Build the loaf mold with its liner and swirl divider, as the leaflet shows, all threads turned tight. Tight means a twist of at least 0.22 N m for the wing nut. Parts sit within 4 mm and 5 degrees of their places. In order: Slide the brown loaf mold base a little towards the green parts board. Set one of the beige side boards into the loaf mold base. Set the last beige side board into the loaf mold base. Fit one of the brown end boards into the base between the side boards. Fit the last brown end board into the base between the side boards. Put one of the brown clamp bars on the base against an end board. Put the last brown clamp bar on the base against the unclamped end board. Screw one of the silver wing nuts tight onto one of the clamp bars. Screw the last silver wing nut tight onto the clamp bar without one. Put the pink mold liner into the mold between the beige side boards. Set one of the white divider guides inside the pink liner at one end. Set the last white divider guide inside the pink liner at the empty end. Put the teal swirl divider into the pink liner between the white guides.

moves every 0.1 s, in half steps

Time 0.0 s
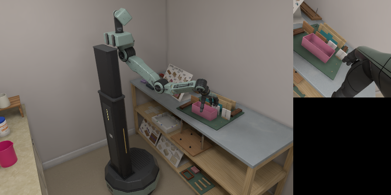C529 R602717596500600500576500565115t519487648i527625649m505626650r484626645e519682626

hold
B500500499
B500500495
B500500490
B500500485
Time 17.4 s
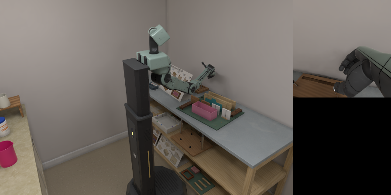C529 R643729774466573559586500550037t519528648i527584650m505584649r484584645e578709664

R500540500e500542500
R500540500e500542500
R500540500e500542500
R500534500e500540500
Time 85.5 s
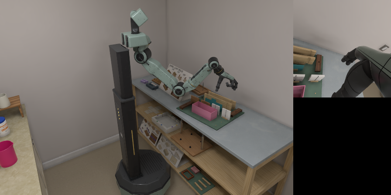C529 R644695627502600499599498511114t520490648i531623650m508625650r486549580e557699641

R542516556495488492500t500512501i500490501m500492500
R548540576491484489500t500512500i500490500m500490500
R542548594489482493500t500509500i500490500m500490500
R533544605488480497500t500509500i500490500m500490500
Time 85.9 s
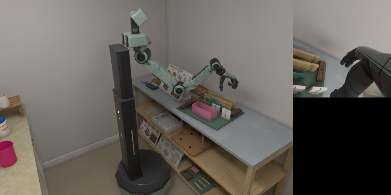C529 R654703645507599493597495524087t520505649i531609650m508612650r486549580e557701650

R527542611488478497500t500509500i500490500m500489500
R525544610488478497500t500510500i500490500m500489500
R525546608490478497500t500509500i500490500m500489500
R525548606490480495500t500509500i500490500m500489500
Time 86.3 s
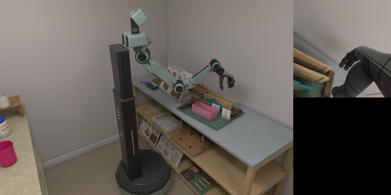C529 R661713668510598486591497540062t520516649i531596650m508598650r486549580e557703663

R524552604491480493500t500508500i500489500m500489500
R522554604491478493500t500508500i500489500m500489500
R520558600491480493500t500509500i500494500m500490500
R520562594493482493500t500509500i500494500m500494500
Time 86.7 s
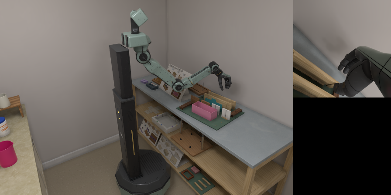C529 R666725691516597480584497554039t520527649i531584650m508585650r486549580e556705674

R516570576495484494500t500504500i500496500m500494500
R510570551497488494500i500498500m500499500
R504556524t500506499i500495499m500496499r500500499
R502536506500498498500t500502500i500499500m500499500
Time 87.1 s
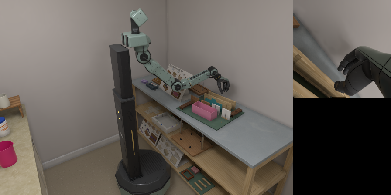C529 R668738700520595478580497560028t520533649i531579650m508580650r486549580e554707679

R500518500
R500506500
hold
hold
